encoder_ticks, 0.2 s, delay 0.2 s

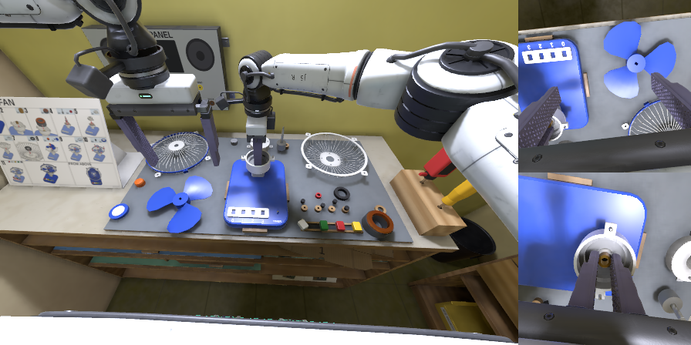R joints 100 -3 -109 55 -70 81 -35, 542 23 99, 0 -1 -100, 100 0 0, 17. L joints 126 41 -111 108 -63 87 -116, 411 179 221, 0 0 -100, -5 100 0, 128. Torso joints 354. Camera 147 3 489, 65 3 -76, 4 -100 0
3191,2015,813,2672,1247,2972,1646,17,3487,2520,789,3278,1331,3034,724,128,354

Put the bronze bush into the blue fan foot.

3170,2014,805,2667,1237,2955,1638,0,3485,2518,788,3273,1331,3035,721,128,353
